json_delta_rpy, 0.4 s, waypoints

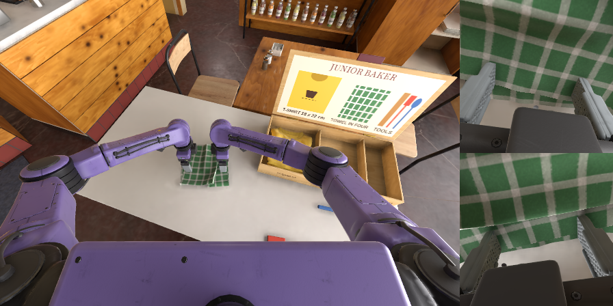R 489 29 16, 0 0 -100, 100 0 0, 90. L 489 180 18, 0 0 -100, -100 0 0, 90. Base. Head 0 60. Camera 117 0 729, 50 0 -87, 0 -100 0

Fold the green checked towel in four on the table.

{"right": {"position": {"x": 0.1, "y": -0.7, "z": -4.2}, "rotation": {"roll": 0.2, "pitch": -0.3, "yaw": -0.5}, "grip": 0.95}, "left": {"position": {"x": -0.3, "y": 0.7, "z": -4.3}, "rotation": {"roll": 0.0, "pitch": -0.1, "yaw": 0.1}}, "head": {"pan": 0.0, "tilt": -0.2}}
